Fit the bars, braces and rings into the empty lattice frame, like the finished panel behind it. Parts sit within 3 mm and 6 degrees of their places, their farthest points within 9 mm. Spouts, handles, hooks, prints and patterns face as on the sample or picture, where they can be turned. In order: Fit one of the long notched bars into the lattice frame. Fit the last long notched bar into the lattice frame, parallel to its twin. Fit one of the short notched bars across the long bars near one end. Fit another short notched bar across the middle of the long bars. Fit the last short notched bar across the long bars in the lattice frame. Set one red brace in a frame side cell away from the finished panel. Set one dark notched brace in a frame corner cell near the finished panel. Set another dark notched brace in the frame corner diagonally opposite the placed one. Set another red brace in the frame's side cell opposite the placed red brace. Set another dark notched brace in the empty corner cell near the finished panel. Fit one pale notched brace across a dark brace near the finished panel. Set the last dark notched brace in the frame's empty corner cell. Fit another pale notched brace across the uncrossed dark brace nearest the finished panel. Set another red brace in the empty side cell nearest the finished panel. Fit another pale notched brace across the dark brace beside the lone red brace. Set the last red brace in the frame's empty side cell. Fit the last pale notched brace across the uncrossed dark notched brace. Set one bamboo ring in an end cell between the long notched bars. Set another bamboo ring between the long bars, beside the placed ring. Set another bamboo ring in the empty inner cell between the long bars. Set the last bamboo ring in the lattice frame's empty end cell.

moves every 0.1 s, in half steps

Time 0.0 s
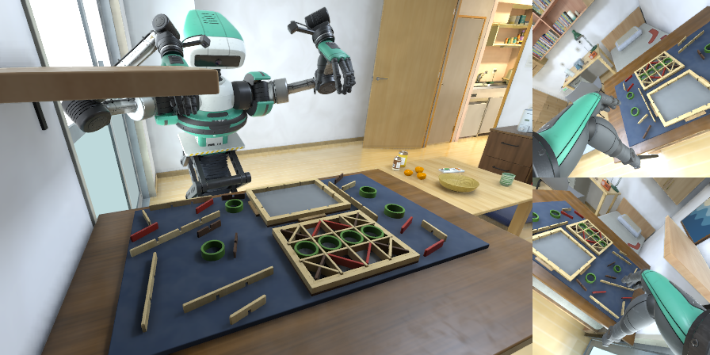C523 R445525434500600500544500410096t515488623i521606624m504606625r487607622l472604602e369529443 L548515464500600499456501590096t515512623i521394624m504394625r487393622l472396602e563514552

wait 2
Li501500500r500511501l500502501
Li502500500m501500500r500542494l502524507
Li502500500m502500500r502564467l506554496
Lr503552448l507562468
Lr502524453l504538454
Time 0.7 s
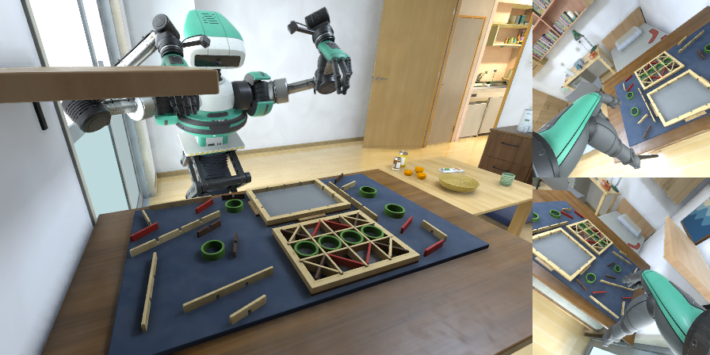C523 R445525434500600500544500410096t515488623i521606624m504606625r487607622l472604602e369529443 L548515464500600499456501590096t515512623i523394624m506394625r489457592l477449598e563514552

Li501500500l502512463
Ll500499483
Lr500500498
Lr500500499
Ri501500500r500489501l500498501
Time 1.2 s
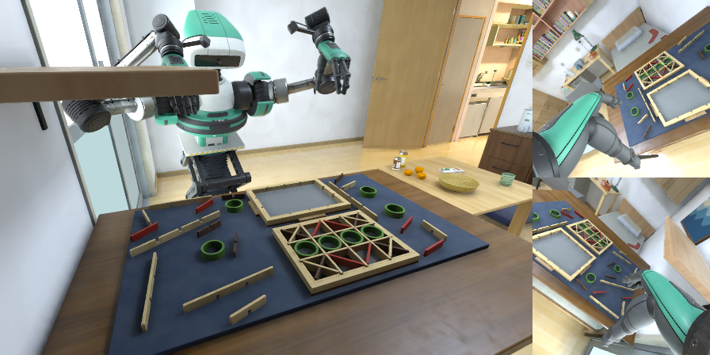C523 R445525434500600500544500410096t515488623i521606624m504606625r487607622l472604602e369529443 L548515464500600499456501590096t515512623i524395624m506394625r490460567l478461560e563514552

Ri502500500m501500500r500458494l502476507 Ll501500499
Rm502500500r502436467l506446496
Rm502500500r503448447l507439468
Ri501500500r502476456l504462454
Rl502488463
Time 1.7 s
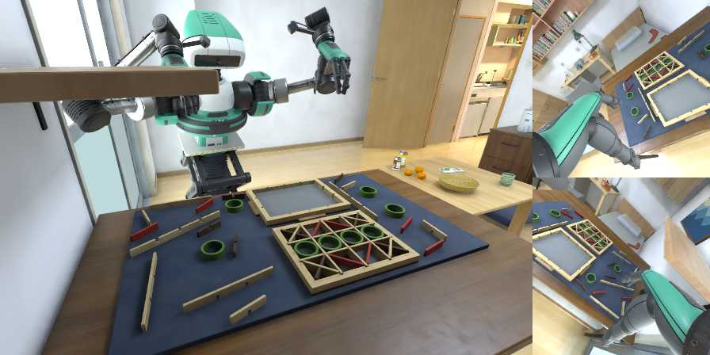C523 R445525434500600500544500410096t515488623i523605624m506606625r490539572l478538570e369529443 L548515464500600499456501590096t515512623i524395624m506394625r490460567l479461560e563514552

Rl500500483
Rr500501495l501500494
R507504496500498500500r500501496l500500498
R536520484502490499500
R583552464503478495500e542540487
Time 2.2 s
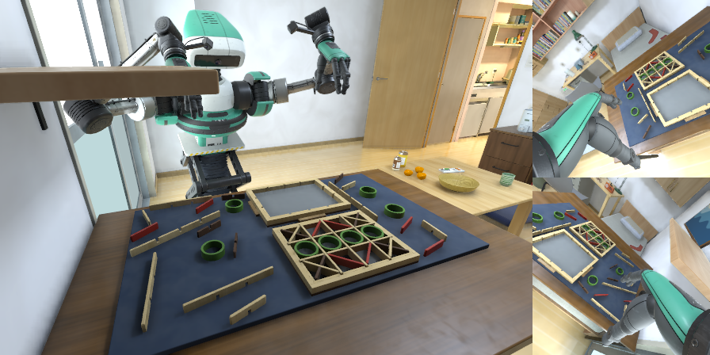C523 R450527432501600500548500412096t515488623i524605624m506606625r490540567l478539560e370530443 L547515464500600499456501590096t515512623i524395624m506394625r490460567l479461560e563514552

R628588449502466493500e565566486
R655624446499460493500e578586492
R657644457493458492500e581594504 L500498500
R639646476489462494500e570592516
R605618492488470495500e551574519
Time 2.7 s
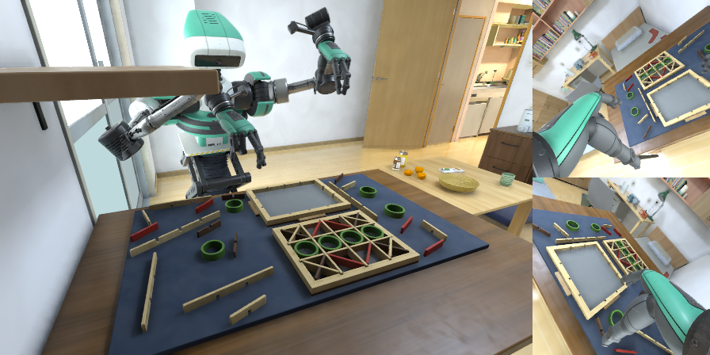C523 R485558421504600499573496432096t515488623i524605624m506606625r490540567l478539560e390551442 L548515464500600499456501590096t515512623i524395624m506394625r490460567l479461560e563514552

R561572502490482495500e529546515
R524530503
hold
hold
hold
R500498503 L501498502
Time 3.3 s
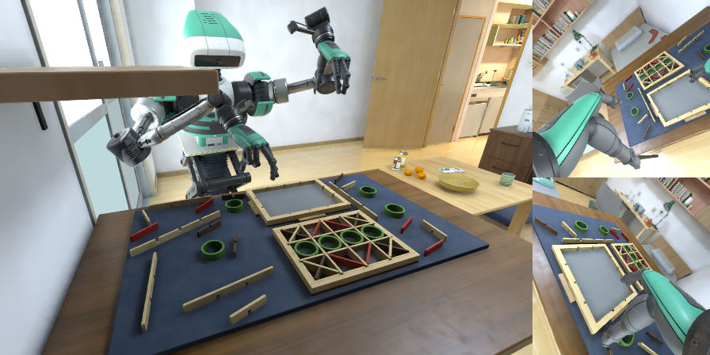C523 R493568421506600495578492439096t515488623i524605624m506606625r490540567l478539560e394557444 L547515464500600499456501590096t515512623i524395624m506394625r490460567l479461560e563514552

R500486503499500498500e504498507 L500486503e499500493
R498468501e507486517 L497468505499500498500e495494488
R498450501e508468525 L494454505e494480490
R497444503497500500500e508458525 L497446505e489470491
R500444503e510458523 L500444503500500500500e488468486
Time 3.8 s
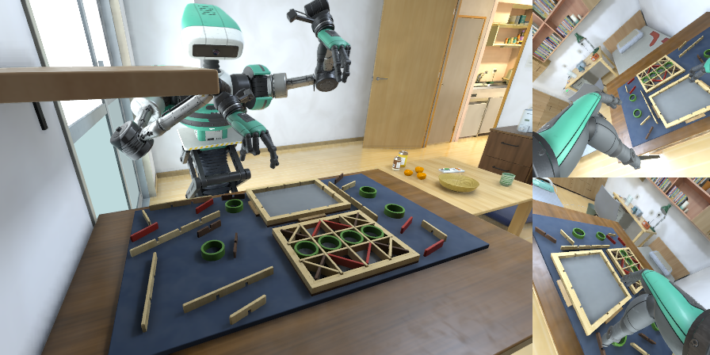C523 R493558422507600494579491439096t515488623i524605624m506606625r490540567l478539560e395551448 L547505465501600498456502590096t515512623i524395624m506394625r490460567l479461560e562510549

R500452500e509458522 L500450500e488468489
R502458499e504458520 L500458497e489466496
R500460500e504458520 L499460498e489466496
R500458500e504460520 L500460500e489468496
R500460500e506460519 L500460500e489468496
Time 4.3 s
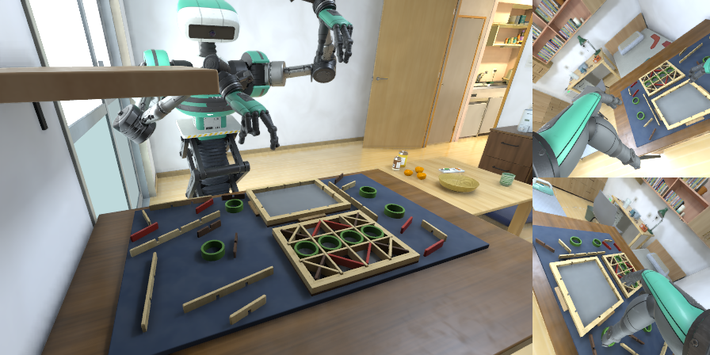C523 R493545422507600494578491439096t515488623i524605624m506606625r490540567l478539560e397539454 L547493465501600498456502590096t515512623i524395624m506394625r490460567l479461560e559501547

R500466500501500502500e503462519 L502466499e489470496
R500466500e506464519 L502466496e489474494
R502472499e506470522 L502472496e488478492
R502486499e504480523 L500484497501500502500e489488494
R500498500502500499500e505494514 L500498497e493502492
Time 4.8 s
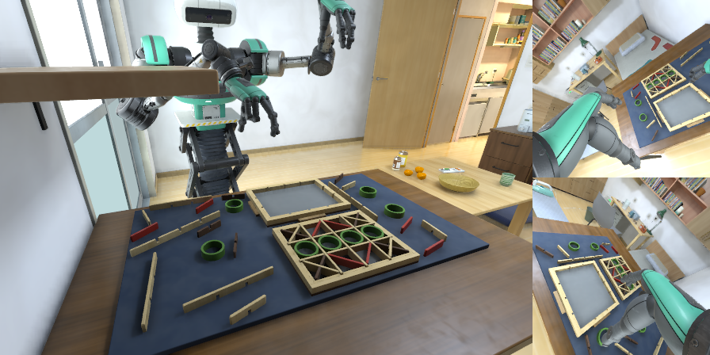C523 R493538421506600494579492439096t515488623i524605624m506606625r490540567l478539560e399531459 L547485464500600499456501590096t515512623i524395624m506394625r490460567l479461560e556495546

hold
hold
hold
hold
hold
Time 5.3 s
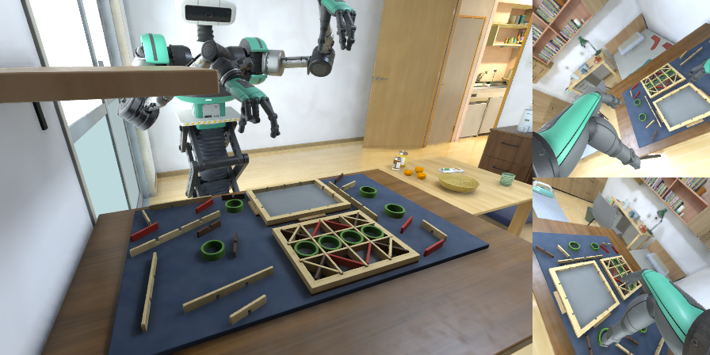C523 R493538421507600495579492439096t515488623i524605624m506606625r490540567l478539560e399531460 L548486464500600499456501590096t515512623i524395624m506394625r490460567l479461560e555496545

B503503499
B508506497
B513510494
B517514492
B521517491
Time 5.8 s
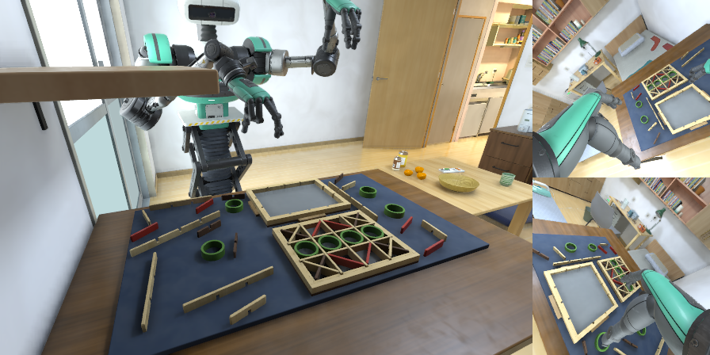C523 R496538418507600495578492437096t515488623i524605624m506606625r490540567l478539560e403531458 L551485459500600499457501590096t515512623i524395624m506394625r490460567l479461560e561496540

B525520489
B529523488
B532525486
B534527485
B536528484
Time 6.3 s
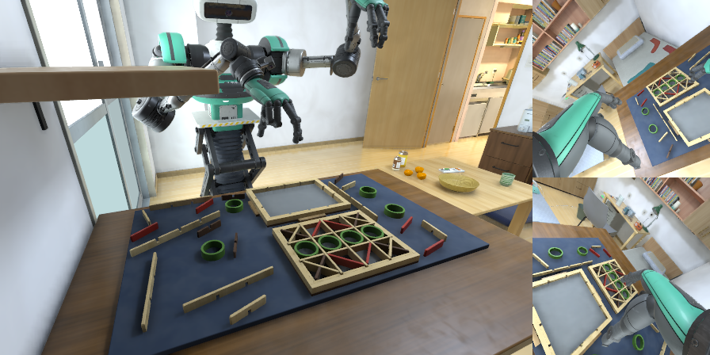C523 R508538406506600495575492434096t515488623i524605624m506606625r490540567l478539560e416531450 L565485445500600499462501592096t515512623i524395624m506394625r490460567l479461560e578496525

B538530484
B539530483
B539531483
B539531483
B539531483
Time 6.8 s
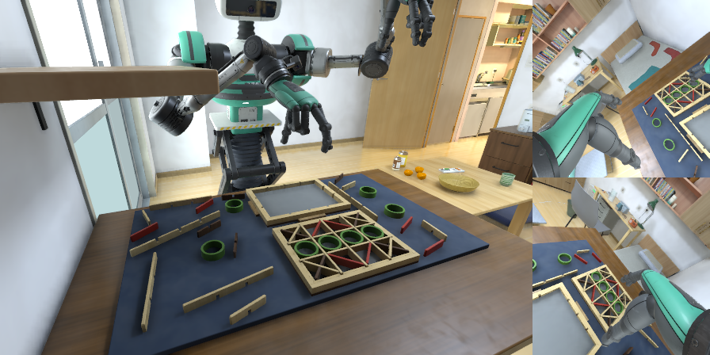C523 R522538390506600494570492429096t515488623i524605624m506606625r490540567l478539560e433531440 L581485425500600499468501595096t515512623i524395624m506394625r490460567l479461560e599496505

B538529484
B536528485
B533526485
R498498501500500500500 B530524486
B526521488
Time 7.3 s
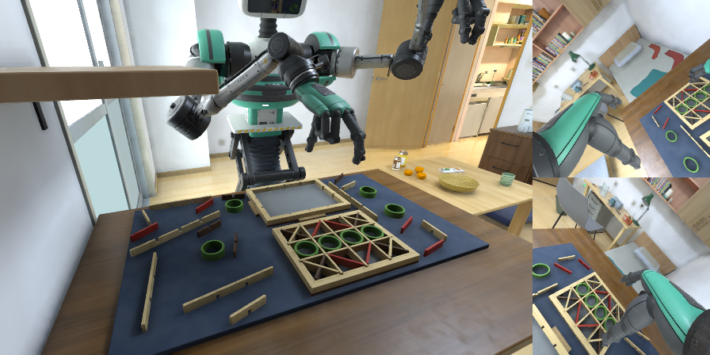C523 R533538375506600494566492426096t515488623i524605624m506606625r490540567l478539560e447531429 L594486408500600499473501596096t515512623i524395624m506394625r490460567l479461560e617496485

R497498503 B523518490
B519515492
B515512494
B510509496
B506505497
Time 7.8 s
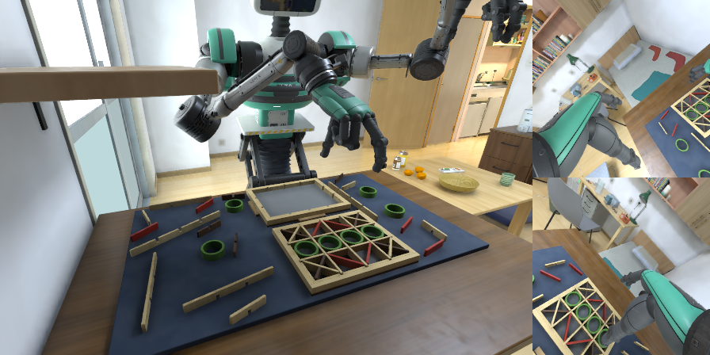C523 R539538366505600494564492424096t515488623i524605624m506606625r490540567l478539560e455531424 L602486396500600499476501597096t515512623i524395624m506394625r490460567l479461560e626496474

hold
hold
hold
hold
hold
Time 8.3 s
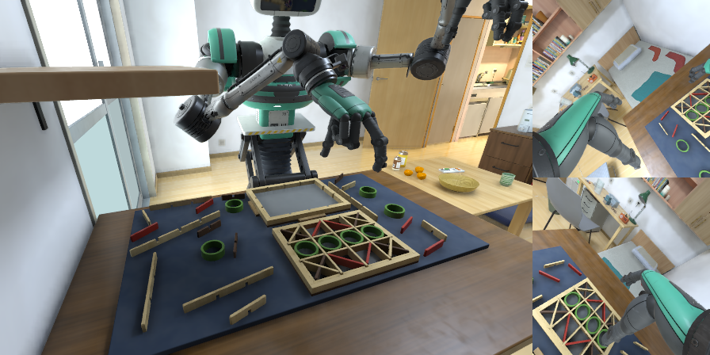C523 R539538366505600494564492423096t515488623i524605624m506606625r490540567l478539560e455531423 L601485396500600499476501597096t515512623i524395624m506394625r490460567l479461560e626496474

hold
L493506498502508499500
L469526492503526497500
L441554485505552496500e500522500
L417576485503576497500e500530503
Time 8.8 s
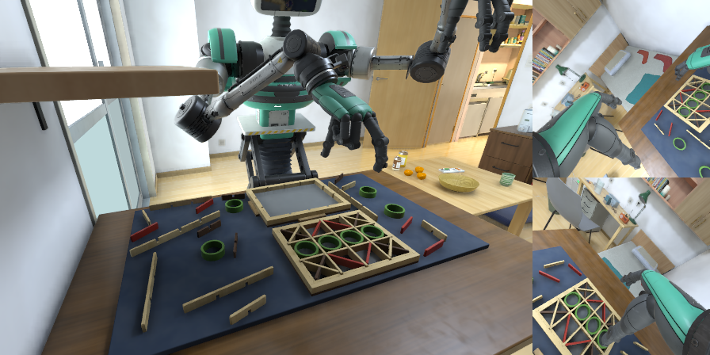C523 R539538366505600494564492423096t515488623i524605624m506606625r490540567l478539560e455531423 L595491394502600501496499600096t515512623i524395624m506394625r490460567l479461560e626498473

L399590491500590500500e498536501
L390590499495592507500e498542504
L395582508491582511500e497540503
L411562511489566512500e498532507
L440540510491544511500e498522504
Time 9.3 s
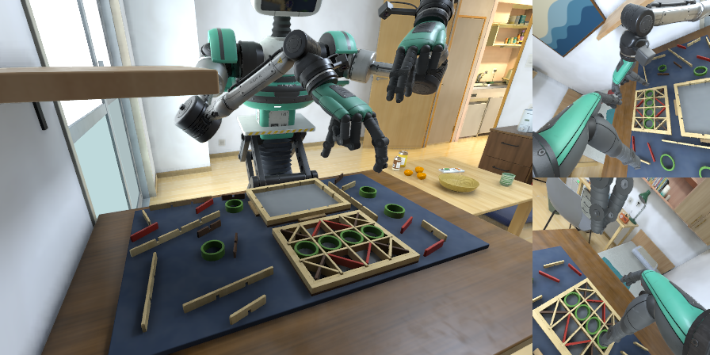C523 R539538366505600494564492423096t515488623i524605624m506606625r490540567l478539560e455531423 L569513393498600496565504576096t515512623i524395624m506394625r490460567l479461560e625508474

L471518507495520507500
L490506504
L498498501
hold
hold
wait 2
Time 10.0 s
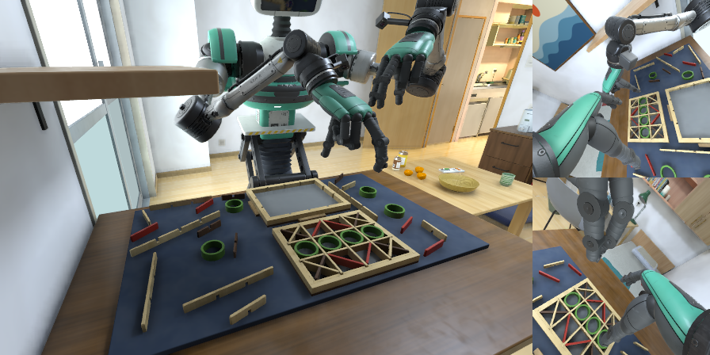C523 R539538366505600494564492423096t515488623i524605624m506606625r490540567l478539560e455531423 L565515394495600494571508570096t515512623i524395624m506394625r490460567l479461560e625509474

Re525524513
R500498500e548544527
Re560548532
Re563540535
Re566534538
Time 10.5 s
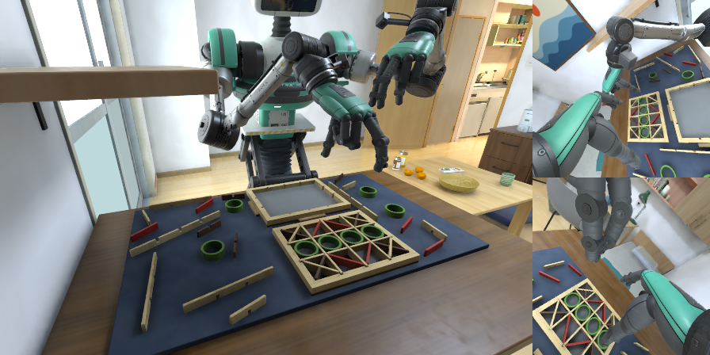C523 R539538366506600494564492424096t515488623i524605624m506606625r490540567l478539560e467540430 L565515394495600494571508570096t515512623i524395624m506394625r490460567l479461560e625509474

R499498498e568528538
Re570522540
R500500500e563514538
Re537506524
R498500501
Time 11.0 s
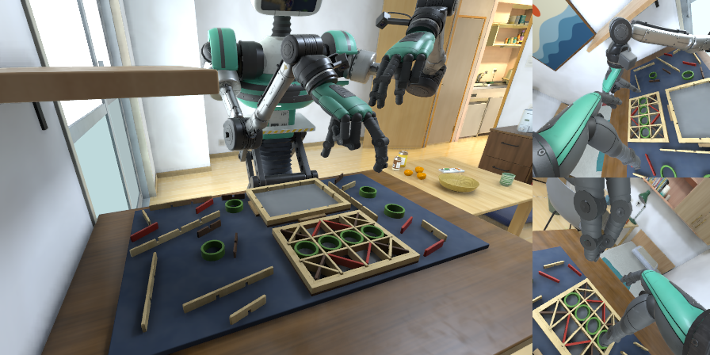C523 R539538366505600494564492424096t515488623i524605624m506606625r490540567l478539560e482545439 L565515394495600494571508570096t515512623i524395624m506394625r490460567l479461560e625509474

hold
hold
hold
R489512502t500505501i500492501m500495500e479510500 L506508498500496500500t500495501i500508501m500505500
R471530504t500510501i500486501m500489500e453522501 L510516494500490500500t500490501i500514501m500511500
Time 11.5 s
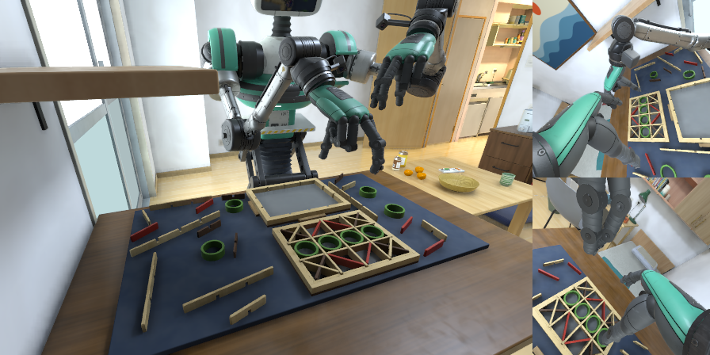C523 R537540366505600494564492424096t515491624i524600625m506604625r490540567l478539560e481546439 L566516394495600494569508572096t515509624i524400625m506397625r490460567l479461560e625509475

R453550504t500511501i500486501m500488500e422530505 L517528485500482500500t500489501i500514501m500512500
R439562506500498500500t500513500i500489500m500488500e396530506 L522536483500476500500t500487500i500512500m500512500
R433566509t500512500i500489500m500488500e387524511 L525540480500472500500t500488500i500511500m500512500
R431562510502498499500t500512500i500489500m500488500e408524523 L527540482500472500500t500487500i500511500m500512500
R431554510502498499500t500513500i500489500m500488500 L528540481500472500500t500487500i500511500m500512500
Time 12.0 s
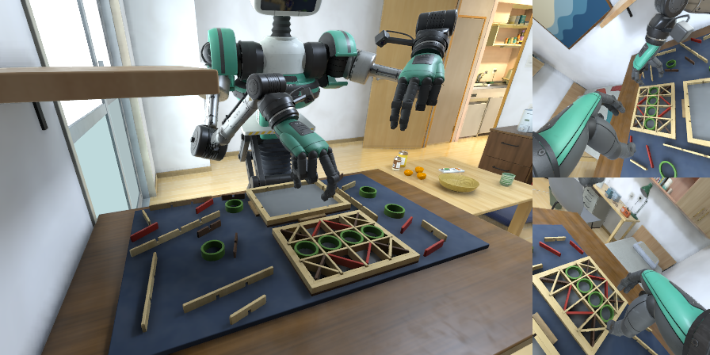C523 R521556368505600494565492424058t515509624i524581626m506584625r490540567l478539560e456553442 L572526389496600493551508586057t515490624i524419626m506416625r490460567l479461560e627512479

R433550509500498500500t500512500i500488500m500488500 L527540482500472500500t500488500i500512500m500512500
R432544507500498500500t500510500i500488500m500488500 L527540482499472498500t500490500i500512500m500512500
R432540507t500509500i500488500m500488500 L525540480497472500500t500491500i500511500m500512500
R432534507500498500500t500509500i500494500m500489500 L525540480499472498500t500491500i500506500m500510500
R432532507t500509500i500496500m500495500 L528540481500472500500t500491500i500504500m500505500
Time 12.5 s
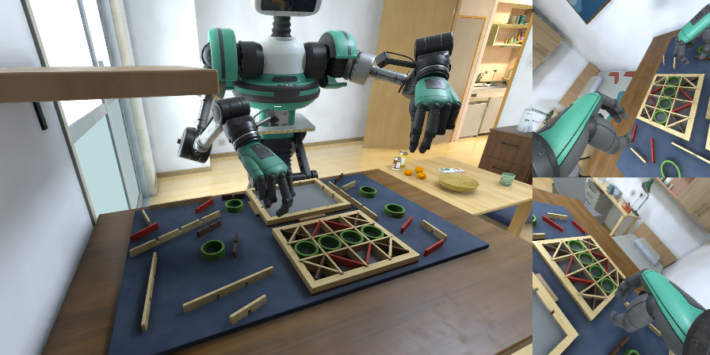C523 R502567370506600493566491426026t515525624i524565626m506566626r490540567l478539560e442558452 L580537383498600492527508596025t515475624i524435626m506434625r490460567l479461560e628515481

R430528508501498502500t500503500m500497500 L525542480500472500500t500497500m500503500
R432524507501498502500t500501500 L525542480499472498500m500501500
R432520507500498500500t500505499i500496499m500496499r500500499l501500499 L525540480499472498500t500495499i499503499m500504499r500499499
R431518510500498500500t500502500i500500499m500499500l501500500 L528540481500472500500t500498500i500500499m500501500
R431516510500498500500 L527538482500472500500
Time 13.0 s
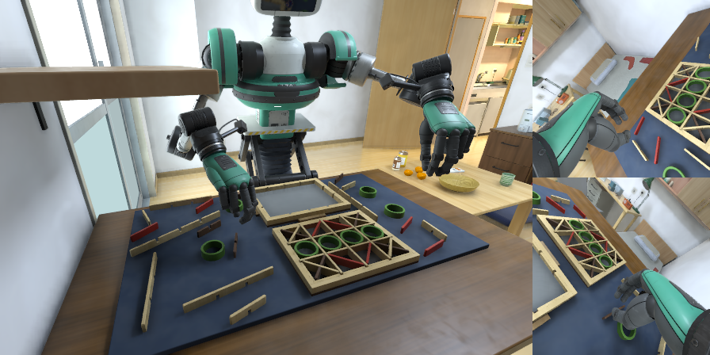C523 R484573372505600494568492427018t515530624i524562625m506563625r490540566l479539560e431558460 L587548378499600492501508600018t515470624i524437625m506437625r490460566l479461559e626519481

R433514509i500502500 L527540482499472498500i500499500
R432510507501498502500 L525542480499472498500
R432508507 L527540479500472500500
R432506507500498500500 L525540480500472500500
R432506507500498500500e477494523 L527540482499472498500e488510489
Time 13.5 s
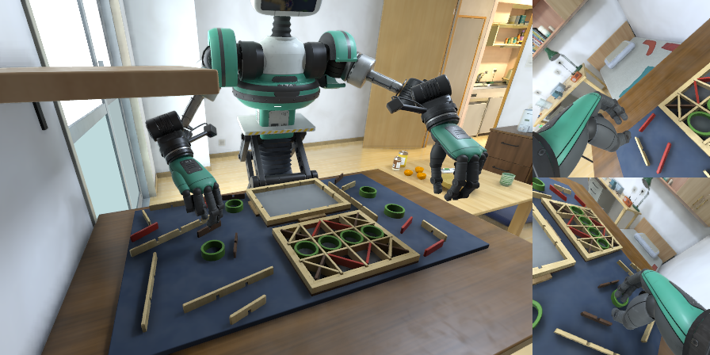C523 R465575374505600494569492428019t515529624i524564625m506563625r490540566l479539560e421556467 L594559373501600492475508597019t515470624i523437625m506436625r490460566l479461559e623523479

R433504509500498500500e480494520 L527540482499474498500
R433502509500498500500e479492519 L527538479499472498500
R430500508501498502500 L525540480500472500500
R433500509501498502500 L524538482500474500500
R449500505 L519532486500478500500
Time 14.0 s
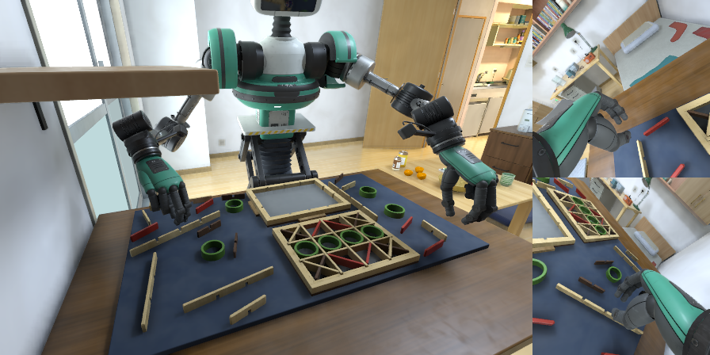C523 R448576376505600494570492429019t515529624i524564625m506563625r490540566l479539560e415554473 L601570367503600492453508588019t515470624i523437625m506436625r490460566l479461559e618527474

R464502505500498500500 L515522490499484498500
R480500502
L503502500
hold
L500500500
hold
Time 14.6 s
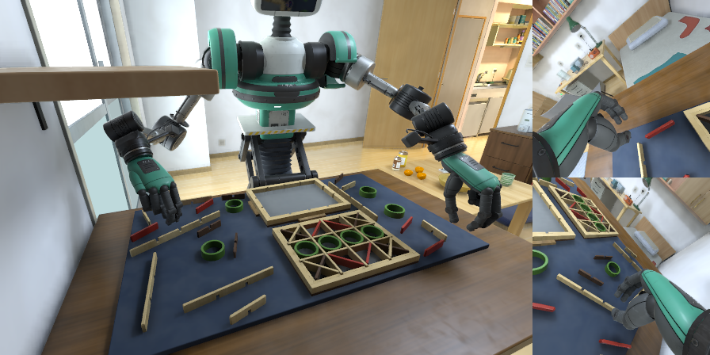C523 R444576376505600494571492430019t515529624i524564625m506563625r490540566l479539560e414553473 L603572366504600492448509585019t515470624i523437625m506436625r490460566l479461559e617528473

R503506500
R507514499
R507518499
R507516499498500501500
R504520499
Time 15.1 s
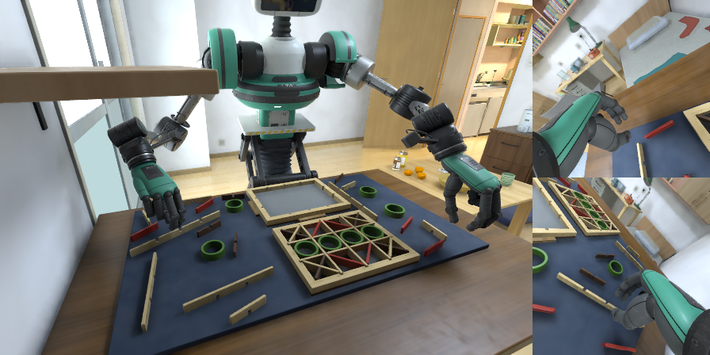C523 R446580376505600494571492430019t515529624i524564625m506563625r490540566l479539560e415554474 L603572366504600492448509585019t515470624i523437625m506436625r490460566l479461559e617528473

R501524502
R500524500
R500522500t500503500i500498500m500497500
R500514500t500506500i500496500m500495500
R500508500m500495500
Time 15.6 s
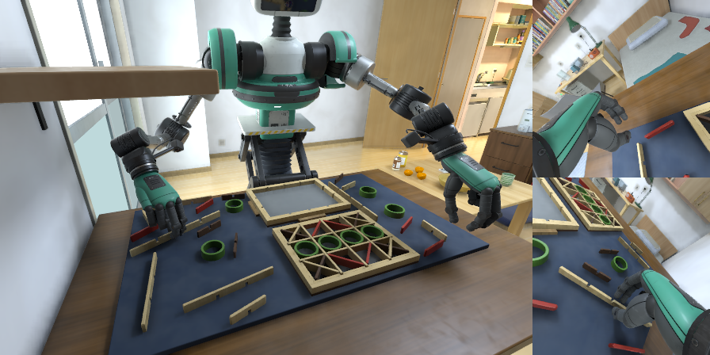C523 R446585376505600494571492430015t515532625i524562625m506561626r490540566l479539560e416555475 L603572366504600492448509585019t515470624i523437625m506436625r490460566l479461559e617528473

Rt500505500i500496500m500495500
Rt500505500i500496500m500495500
Rt500505500i500496500m500495500
Rt500505500i500496500m500494500
Rt500500499i500496500m500499499
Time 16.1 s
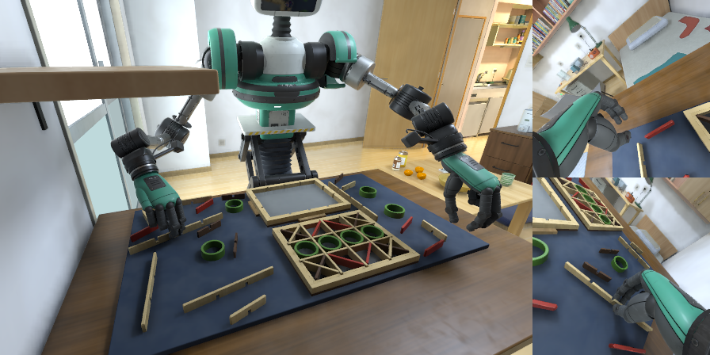C523 R446585376505600494571492430003t515538625i524557625m506554626r490540566l479539560e416555475 L603572366504600492448509585019t515470624i523437625m506436625r490460566l479461559e617528473

Rt500503499i499500500m500498499
Rt501511496i499498498m500495497r500500499l500500499
R500492500t501519493i499495497m500492496r500500497l500500497
R500482500t502522492i498491497m499490495l501500497
R500468500r500500497
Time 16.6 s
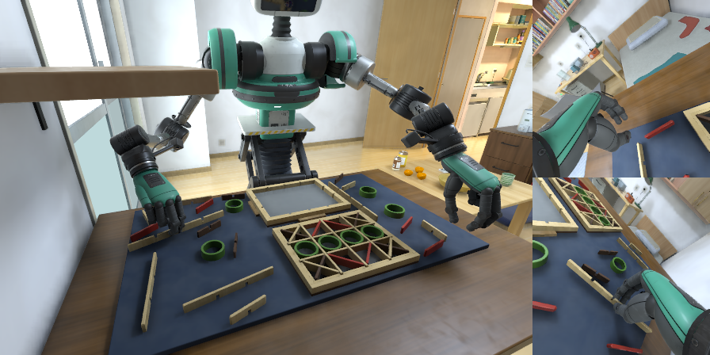C523 R446583376505600494571492430000t516541624i523556625m506554626r490540563l479539557e416555475 L603572366504600492448509585019t515470624i523437625m506436625r490460566l479461559e617528473

R503460503i498490497m499489495r500500497l501501497
R516460512500502500500t501519492
R531464523500506500500i499490496r500500497
R553472539500510500500r500501497l500500498
R572480548502512499500e521520532
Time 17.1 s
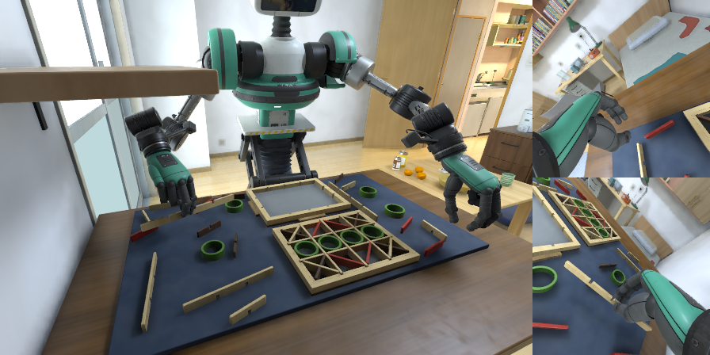C523 R454574382504600493567492426000t516540624i524555625m507554626r490541559l479540554e415555477 L603572366504600492448509585019t515470624i523437625m506436625r490460566l479461559e617528473

R580490555502512499500m498489494r500501497l500500498e526522536
R581496556500512500500e527520537
R581500556500514500500
R581500556500514500500i498492497r500501499l500501499
R581500556502512499500
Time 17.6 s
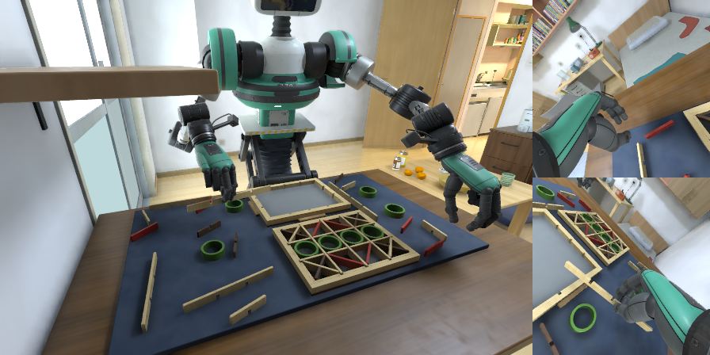C523 R476573397504600492558492419000t516540624i524556625m506554626r490542557l479540552e423560487 L603572366504600492448509585019t515470624i523437625m506436625r490460566l479461559e617528473

R581498556502512499500
R580498555500512500500r499501499l500501499
R580500555500512500500
R580500555502514499500e551520524
R580500555502514499500e557518525
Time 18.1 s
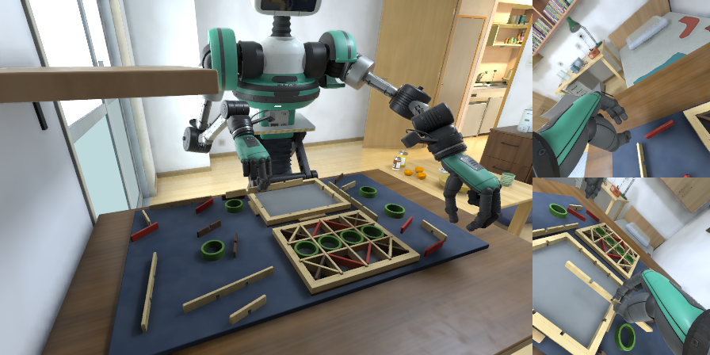C523 R498573412504600493547492412000t516540624i524556625m506554626r490543556l478542551e433565493 L603572366504600492448509585019t515470624i523437625m506436625r490460566l479461559e617528473

R580506555500512500500e552514526
R576514553500512500500e545510527
R561520542500510500500e533506522
R542520530500508500500e512502508
R522514516
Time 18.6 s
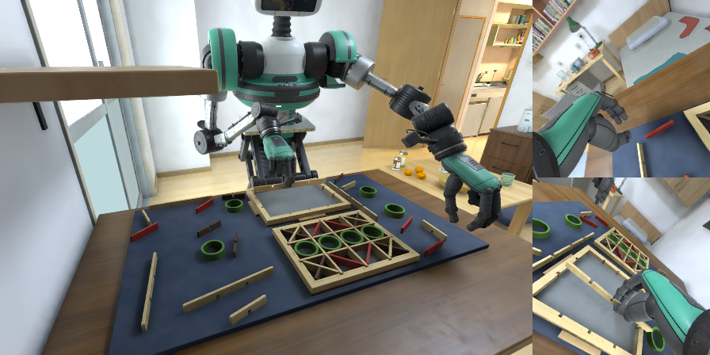C523 R513577423503600492539492408000t516540624i524556625m506554626r490543556l478542551e443567499 L603572366504600492448509585019t515470624i523437625m506436625r490460566l479461559e617528473

hold
R500500500
hold
R500500500500498500500
R501508502498492501500
R500516503498484501500
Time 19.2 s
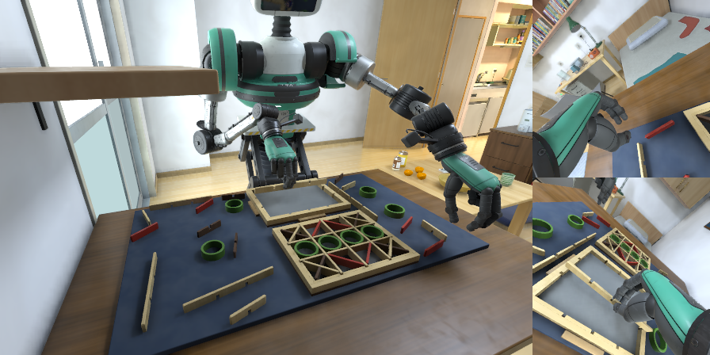C523 R514579423503600492541491409000t516540624i524556625m506554626r490543556l478542551e442567498 L603572366504600492448509585019t515470624i523437625m506436625r490460566l479461559e617528473

R500514503
R498504501500496500500
R500500500
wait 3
R500500500
R500504500
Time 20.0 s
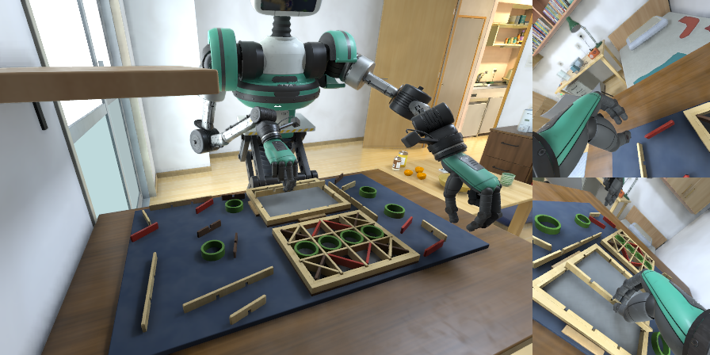C523 R514581424503600492546491412000t516540624i524556625m506554626r490543556l478542551e440566498 L603572366504600492448509585019t515470624i523437625m506436625r490460566l479461559e617528473

R500506500
R500508500
R500508500
R500508500501500502500
R500510500
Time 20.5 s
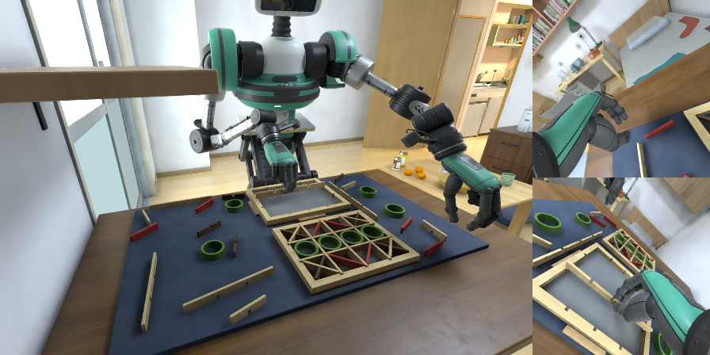C523 R514582424503600492546491412000t515540624i524556625m506554626r490543556l478542551e439566498 L603572367504600492448509585019t515470624i523437625m506436625r490460566l479461559e617528473

hold
hold
hold
R500514500t502527487i497487494m499486492
R500520500t503531485i497485493m498484491
R498526501t503531484
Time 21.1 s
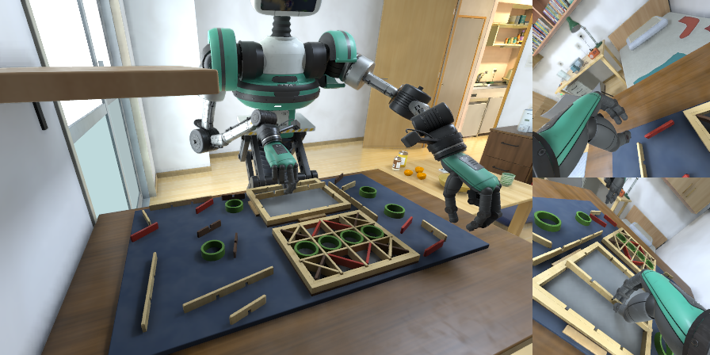C523 R514583424502600491546491412000t516540624i523555625m509553625r490543556l478542551e439566499 L603572367504600492448509585019t515470624i523437625m506436625r490460566l479461559e617528473

R500528503t503532484m496484491
R500524503
Rt504533483
hold
hold
R500506500t502517493i498492497m500491496
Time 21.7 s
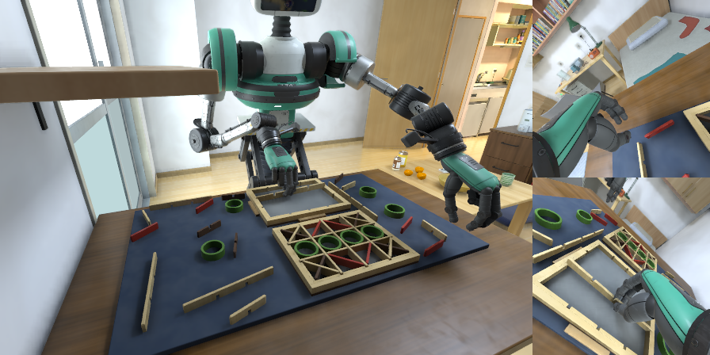C523 R514585424503600491546491412000t516541624i524555625m505553625r490543556l478542551e438566499 L603572367504600492448509585019t515470624i523437625m506436625r490460566l479461559e617528473

R500498497t500499500i500499500m500499500
R500496497i500501500m500501500
Rt500499500i500502500m500502500
Rt500499500i500502500
Rt500498500i500503500m500503500
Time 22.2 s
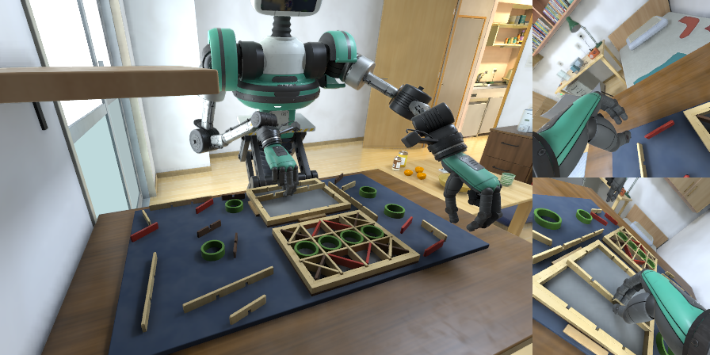C523 R514584423502600492546492412004t516538625i524558625m505556626r490543556l478542551e439566499 L603572366504600492448509585019t515470624i523437625m506436625r490460566l479461559e617528473

Rt500497500i500503500m500503500
Rt500497500i500502500m500504500r500500501l500500501
Rt500497500r500500503l500499504
R500492500m501502500r500499503l501497504
R500472500r500498507l501499504
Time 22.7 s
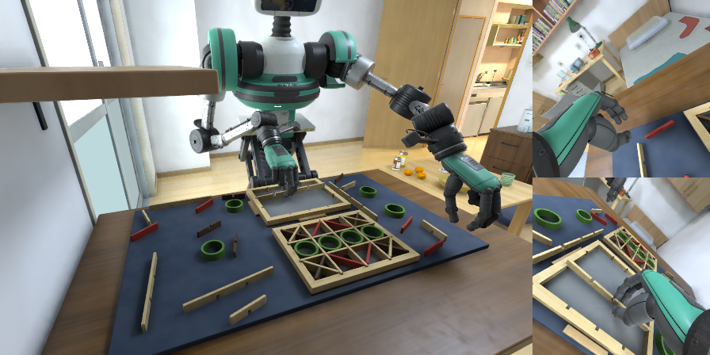C523 R514584423502600492546492412011t515534625i524560625m505560626r490542558l478541553e439566499 L603572366504600492448509585019t515470624i523437625m506436625r490460566l479461559e617528473

R507464502r500499504
R524476503r500500504l500500502
R537492502r500500502l500500502e527508476
R544498504r500500502e518508466
R544498504r500500502l501500502e513506457
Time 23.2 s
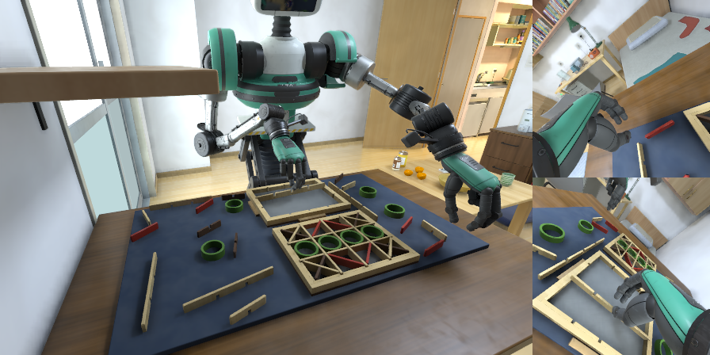C523 R521579424502600492546492412012t516534624i524560625m506560626r490541564l478540557e445568493 L603572366504600492448509585019t515470624i523437625m506436625r490460566l479461559e617528473

R544498504e513504454
R535500504r500499501e509502462
R520506501r500499501l500499501e503500482
R506512500
R498512501
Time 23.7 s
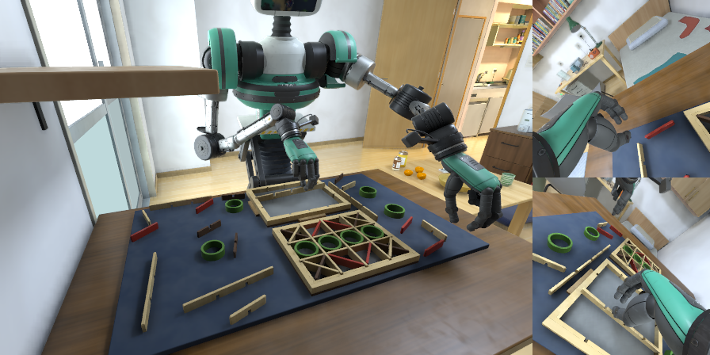C523 R528579425502600492546492412012t515534624i524560625m506560626r490540566l478539559e447568486 L603572366504600492448509585019t515470624i523437625m506436625r490460566l479461559e617528473

R497514503t500499500
R498518501
R498522501
R497524503t500496501
R497524503
